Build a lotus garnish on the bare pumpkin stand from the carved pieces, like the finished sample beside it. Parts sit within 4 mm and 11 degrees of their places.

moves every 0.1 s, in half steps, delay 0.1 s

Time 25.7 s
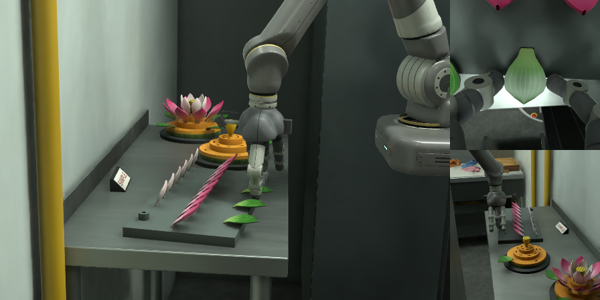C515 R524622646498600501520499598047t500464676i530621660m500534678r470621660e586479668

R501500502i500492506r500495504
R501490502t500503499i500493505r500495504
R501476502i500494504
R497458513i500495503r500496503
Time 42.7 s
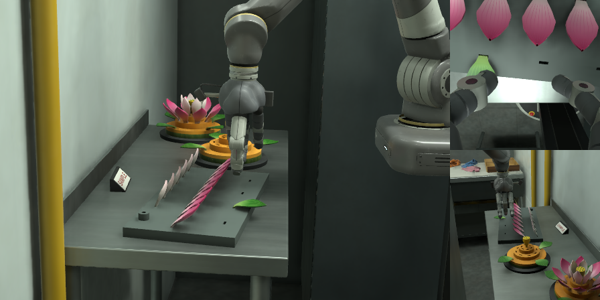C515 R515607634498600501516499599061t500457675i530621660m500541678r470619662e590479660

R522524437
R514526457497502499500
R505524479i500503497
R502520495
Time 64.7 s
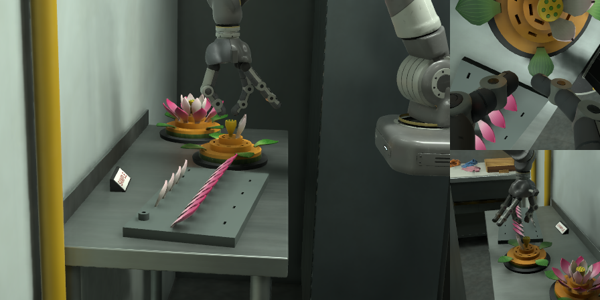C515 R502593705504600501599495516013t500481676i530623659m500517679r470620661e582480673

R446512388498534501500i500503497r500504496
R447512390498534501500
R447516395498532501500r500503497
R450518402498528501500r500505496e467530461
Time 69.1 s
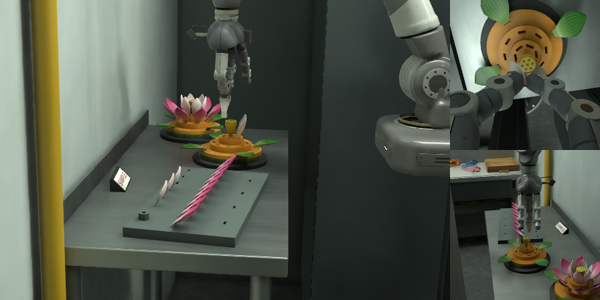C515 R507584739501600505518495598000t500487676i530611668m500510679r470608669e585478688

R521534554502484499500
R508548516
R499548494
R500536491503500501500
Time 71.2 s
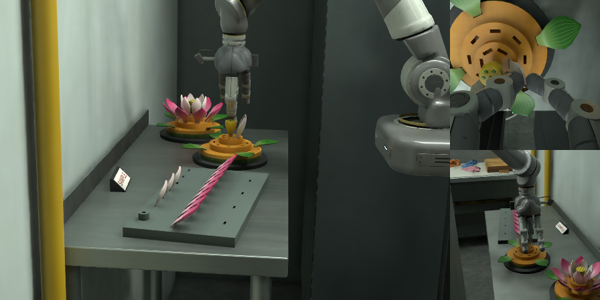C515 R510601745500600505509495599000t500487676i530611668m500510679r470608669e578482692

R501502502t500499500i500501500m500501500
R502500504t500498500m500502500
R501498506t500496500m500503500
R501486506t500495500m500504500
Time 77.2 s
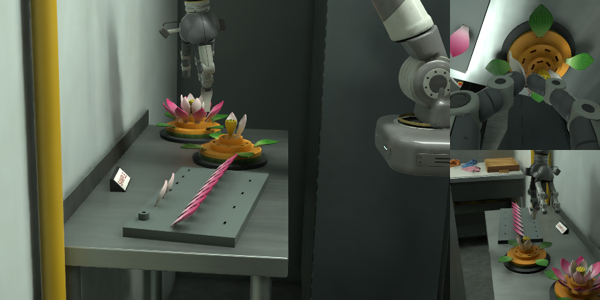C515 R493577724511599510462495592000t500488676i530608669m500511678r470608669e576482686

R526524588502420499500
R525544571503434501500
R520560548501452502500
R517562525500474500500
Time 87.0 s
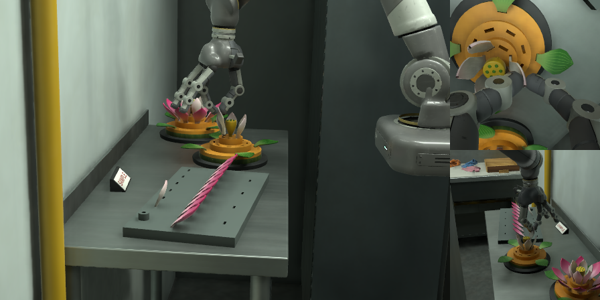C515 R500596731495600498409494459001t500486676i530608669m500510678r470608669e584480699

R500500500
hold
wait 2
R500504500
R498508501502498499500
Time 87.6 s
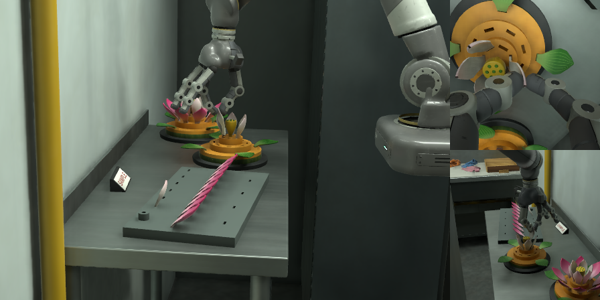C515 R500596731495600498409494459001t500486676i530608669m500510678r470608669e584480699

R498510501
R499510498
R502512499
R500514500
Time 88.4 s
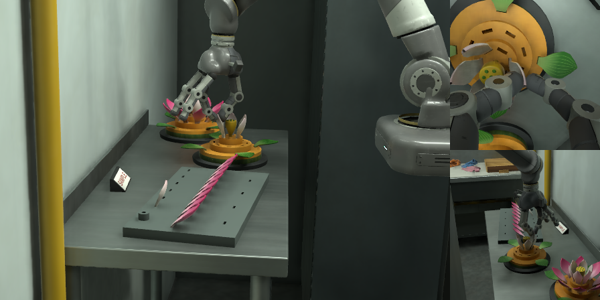C515 R500600731495600499409495458001t500486676i530608669m500510678r470608669e582481699

R500508500
R500514500t500502499m500496498
Rt500501500m500499500
R497502499t500499500m500501500
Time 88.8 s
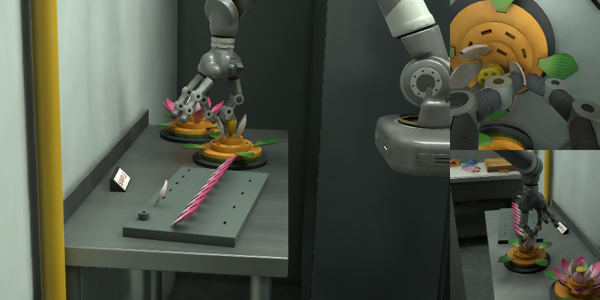C515 R500602731495600498409495458001t500486676i530608669m500511678r470608669e581481700

R495500498t500498500m500502500
R494498496t500496500m500503500
R496488497t500496500m500504500
R497476495t500496500
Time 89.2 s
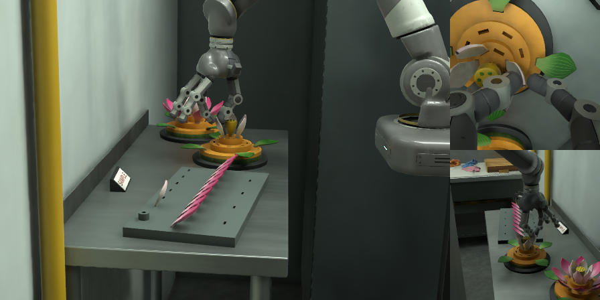C515 R499601730495600499409495458008t500483676i530608669m500514678r470608669e581481700

R494464483500498500500t500498500
R488462463499494498500i500508495m500502500r500508495
R482472433499476498500i500511492r500512492
R479486410500456500500i500512492r500512491
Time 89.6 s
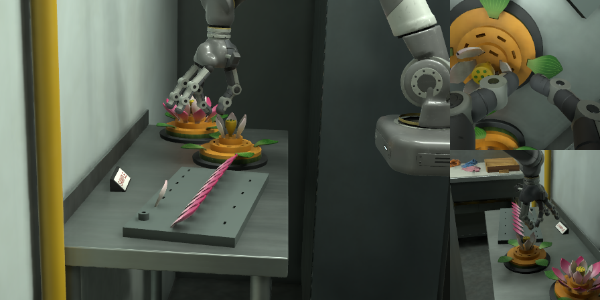C515 R497594722496600498413495450012t500481676i530614665m500516678r470615665e583480697

R476494400500440500500i500509493r500508493
R475496398500428500500i500506495r500505495
R475500398500422500500
R475502398500422500500i500505496r500502498
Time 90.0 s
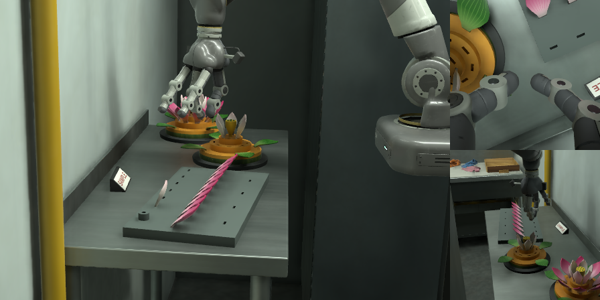C515 R491593699498600496450496413013t500481676i530621660m500517678r470623658e581480693

R475502398498424501500
R475504398498424501500i500503497
R475506398500422500500r500501500
R475506398500422500500
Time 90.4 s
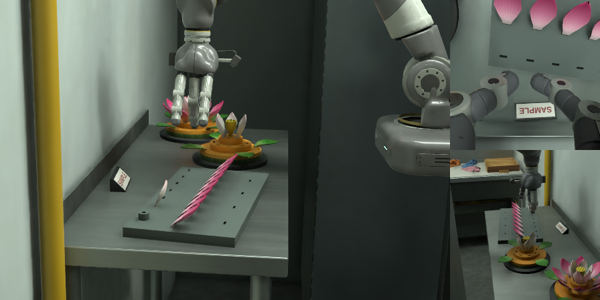C515 R486594676500600496508496400013t500481676i530625657m500517678r470625656e575483690

R476508400499424498500
R476508400498424501500
R477510397498422501500
R478510399500422500500
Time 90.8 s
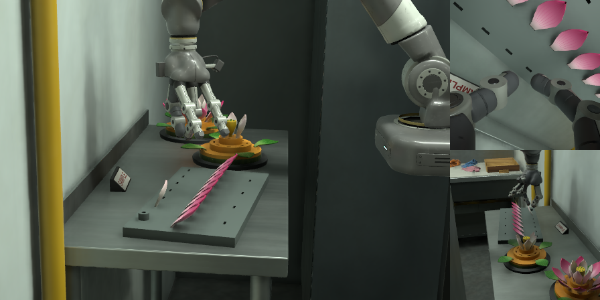C515 R481595654503600496563495423013t500481676i530625657m500517678r470625657e565490686

R476514400500426500500
R476514404498430501500
R479516410498442501500
R482518420499460503500
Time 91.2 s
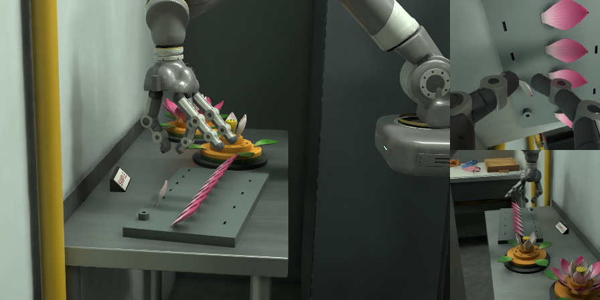C515 R476598633505600498594495465013t500481676i530625657m500517678r470625657e554499679

R486522437499478503500
R492524457500490500500
R496524479500496500500
R499522494
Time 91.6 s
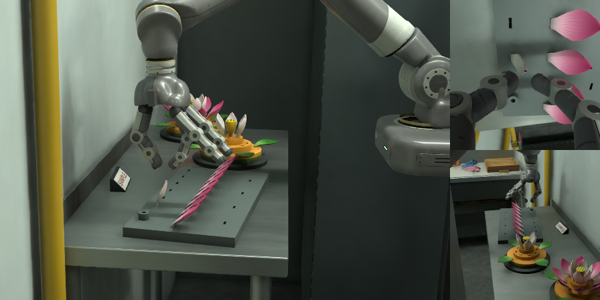C515 R473604622505600500597495476013t500481676i530625657m500517678r470625657e549505673

hold
hold
hold
hold
R500512500
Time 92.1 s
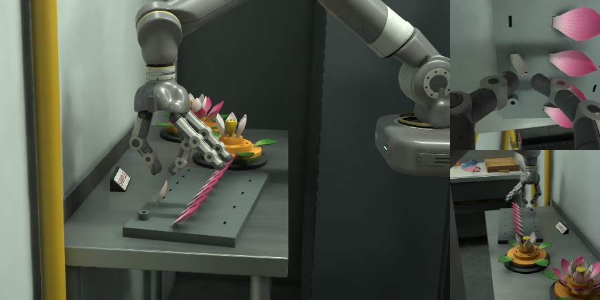C515 R474605622505600499597495476013t500481676i530625657m500517678r470625657e549505674

R501524502
R501532502
R500530500t500504500m500495500
R502522499t500505500
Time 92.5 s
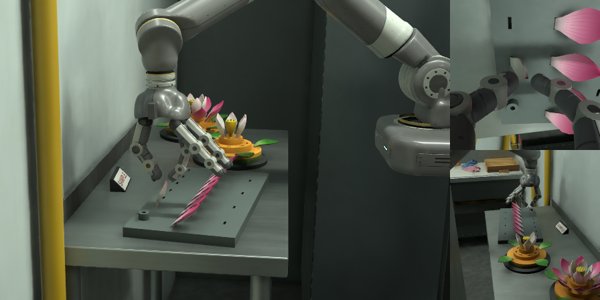C515 R474610622505600499597495476012t500481676i530625657m500517678r470625657e548507673

R502514499t500505500m500495500
Rt500505500m500494500
Rt500505500m500495500
R500500500t500501500m500498499
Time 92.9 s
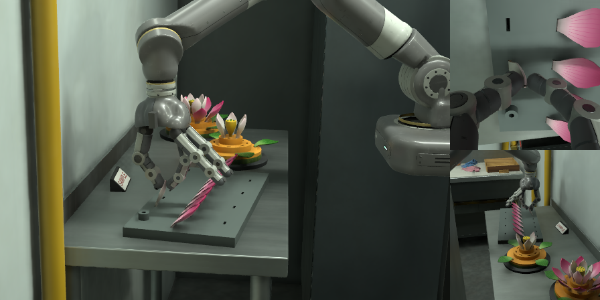C515 R474613622505600499597495476001t500486676i530625657m500511679r470625657e547507673

Rt500503498i500495504m500494497r500497502
Ri500493506r500494505
R500498500t500505498i500493506m500493497r500494505
R500488500i500492506r500492506
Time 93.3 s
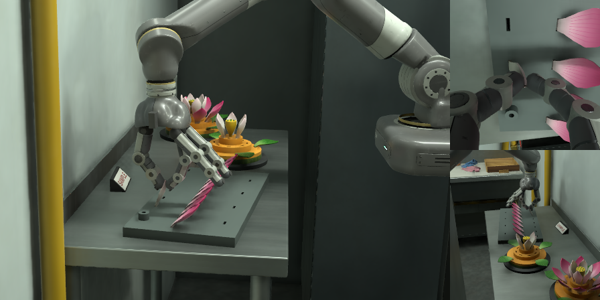C515 R474613622505600499597495476001t500487676i530619662m500510678r470620661e547507674

R501474502i500492506r500492506
R505460515t500504499i500493505r500493505
R512452532500504500500i500494504r500494504
R520456562500516500500
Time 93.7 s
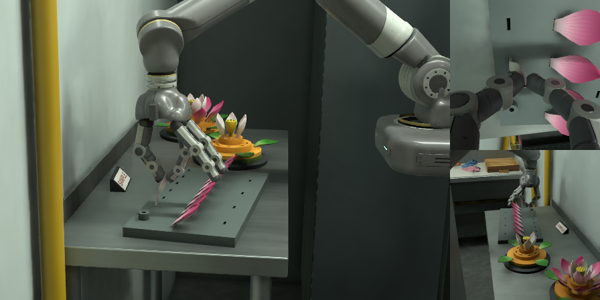C515 R475605625504600499597495475000t500487676i530610668m500510678r470611668e551503676

R529464588500528500500
R536470607499540498500
R539474612499548498500
R537476613499552498500
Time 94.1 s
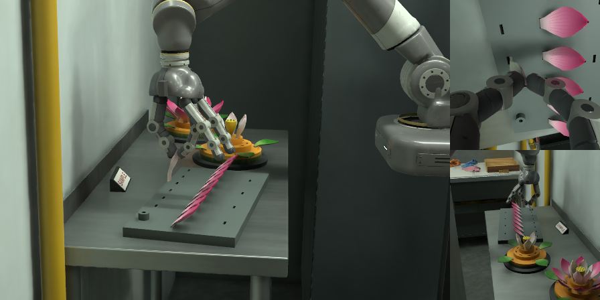C515 R483598648504600497586495449000t500487676i530608669m500510678r470609669e563491686

R538478611499552498500
R539480612501554497500
R537482613502554499500
R537484613502552499500
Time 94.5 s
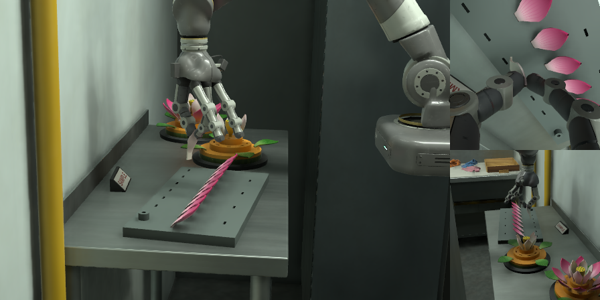C515 R490594669503600496562495421000t500487676i530608669m500510678r470609669e577482693

R539484612499552498500
R539486613499552498500
R538488615501552497500
R537492613502550499500
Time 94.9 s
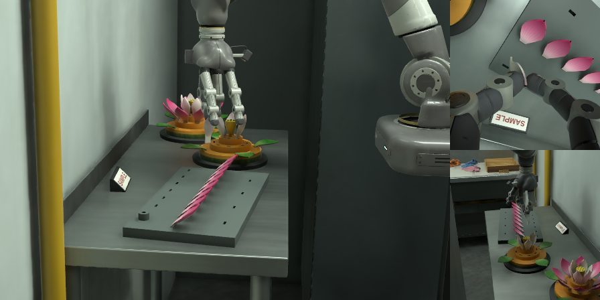C515 R500591698501600494520494402000t500487676i530608669m500510678r470609669e587478696

R536494607500548500500
R534498597500536500500
R527502585502524499500
R520516562501512497500
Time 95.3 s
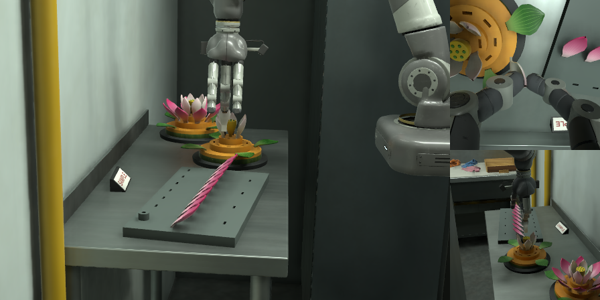C515 R506590717499600494494494400000t500487676i530608669m500510678r470609669e592477699

R513526538501504497500
R504526521
R500520509
R501512502
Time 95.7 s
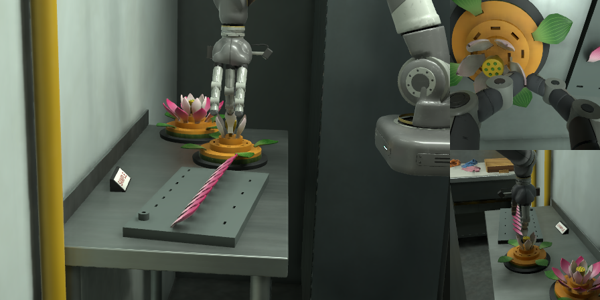C515 R508595725500600494490494401000t500487676i530608669m500510678r470609669e590478702

R500504500501500502500
hold
hold
R500504500502496499500
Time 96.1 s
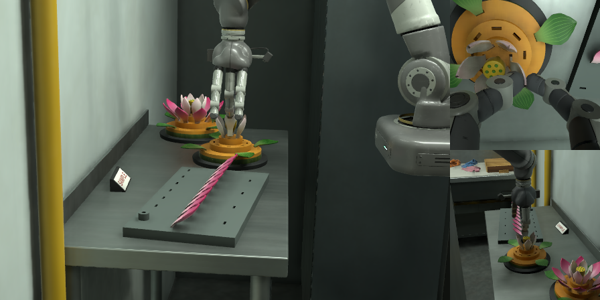C515 R508596725499600495490495401000t500487676i530608669m500510678r470609669e590478702

R500508500503494496500
R502510499501496497500
R500510500500498500500
R500512500
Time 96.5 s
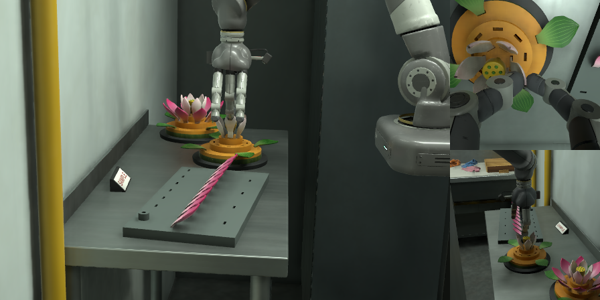C515 R509598725501600495493496400000t500487676i530608669m500510678r470609669e589478702

R500514500
R500510500
hold
hold
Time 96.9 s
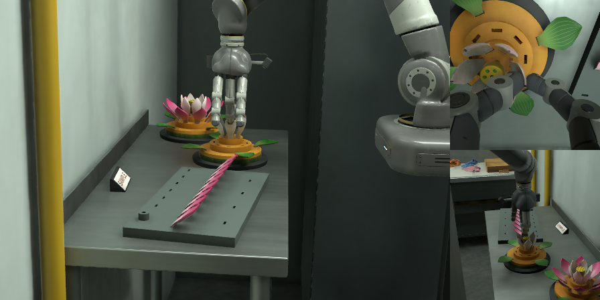C515 R509600725500600496493496400000t500487676i530608669m500510678r470609669e588479703

R500506500
R500512500t500503499m500495499
Rt500501500m500498500
R501502497t500499500m500501500
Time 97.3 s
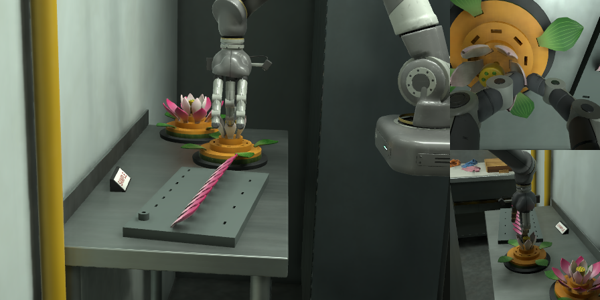C515 R509602725500600496493496400001t500487676i530608669m500511679r470609669e587479703

R499500494t500498500m500502499
R499498494t500496499m500503499
R500488496t500495500m500504500
R502476495t500495500i500508495m500504500r500508495
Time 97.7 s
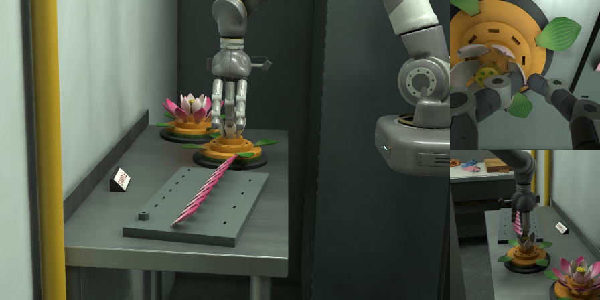C515 R508601724500600496493496400007t500483676i530608669m500514678r470609669e588479702

R501466484502496499500t500497500i500512492m500503500r500511492
R502460468504488500500t500499500i500512491r500511491
R506472441512468501500i500508493r500508493
R511488420519446502500
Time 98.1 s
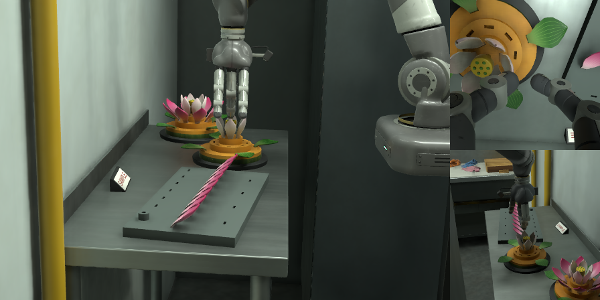C515 R509594717500600500505500400013t500481676i530621660m500517678r470621660e593476697

R512502409522432504500i500503497r500503497
R514508408522426509500
R516512407522424512500r500501499
R515514410522424516500
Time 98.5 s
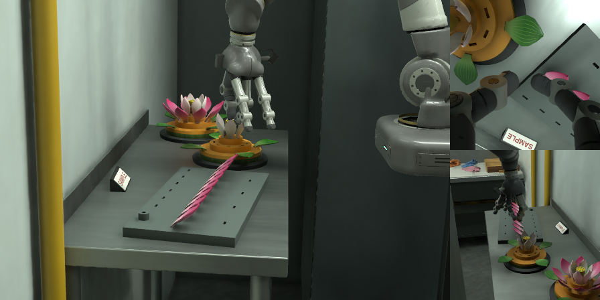C515 R512595694487598516562521424013t500481676i530624657m500517678r470624657e602473688

R514518412518424518500r500501500
R514520417512428519500
R510524427509438518500
R507526438506450517500
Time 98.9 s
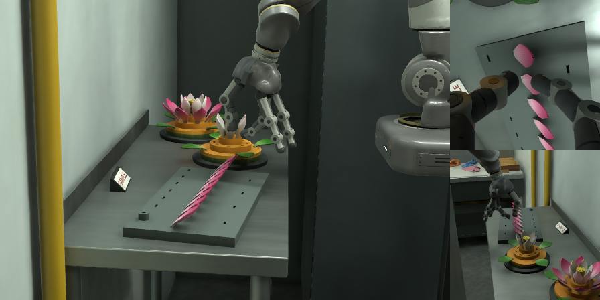C515 R514599679467593515586536463013t500481676i530624657m500517678r470625656e611471682

R501530453501468511500
R497532468500482504500
R493528486
R494520496
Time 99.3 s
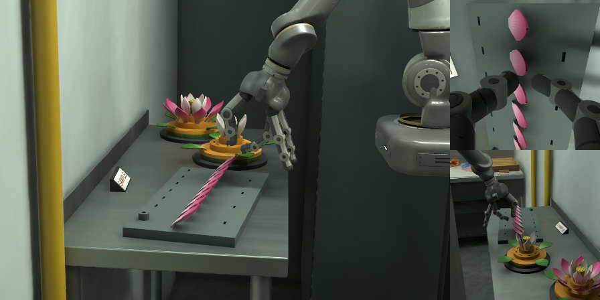C515 R514606671461591510589541478013t500481676i530624657m500517678r470625657e607471682

R496510500498500501500
hold
hold
hold
R495510503
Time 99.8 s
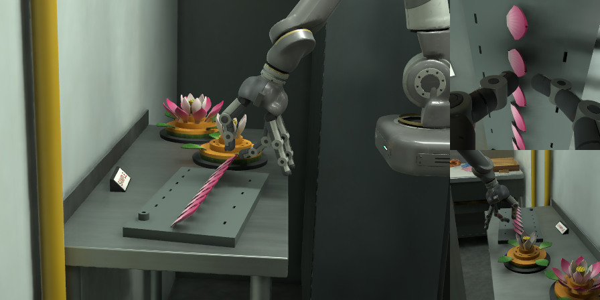C515 R513607671460591510589541478013t500481676i530624657m500517678r470625657e605472682

R490520503500502500500
R487526505
R488526504t500505500m500496500
R492522502m500495500
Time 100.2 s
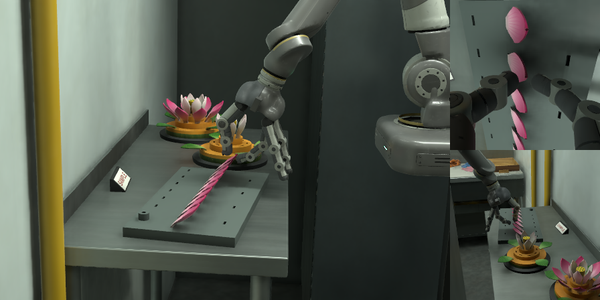C515 R511612672460591510588541477013t500481676i530624657m500517678r470625657e598473683

R494514501t500505500m500495500
Rt500505500m500495500
Rt500505500m500495500
Rt500501499m500498499
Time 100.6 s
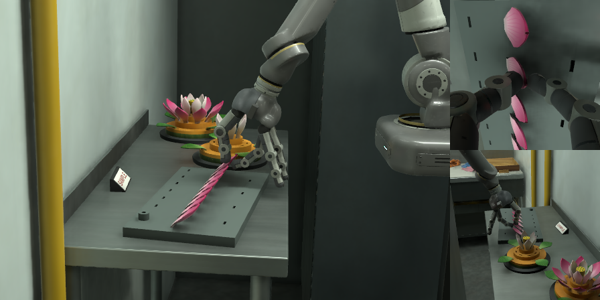C515 R510614672460591510588541477002t500487676i530624657m500512679r470625657e596474683

Rt500503498i500496504m500494497r500497502
Ri500493506r500494505
R500498500t500505499i500493506m500493498r500494505
R500486500i500494505m500494498r500492506
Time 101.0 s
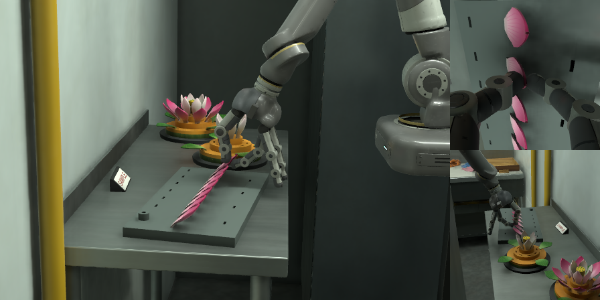C515 R510614672460591510588541477001t500487676i530619662m500511678r470620661e596474683

R501472502500502500500i500494504r500492506
R504454507500510500500t500504498r500493505
R506440512500524500500i500497502r500494504
R513446521499552498500i500495503
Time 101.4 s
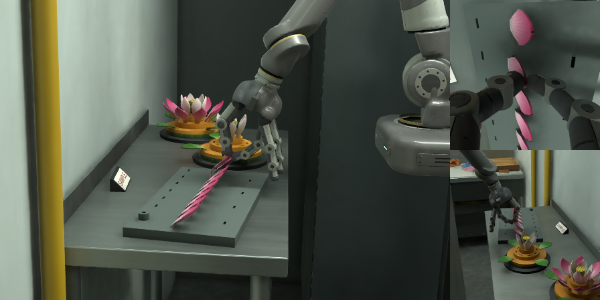C515 R510606673461591512587541472000t500487676i530613666m500511678r470612667e605472682

R515458526499578498500
R512470528501594497500
R509476527501600497500
R509480527502600499500
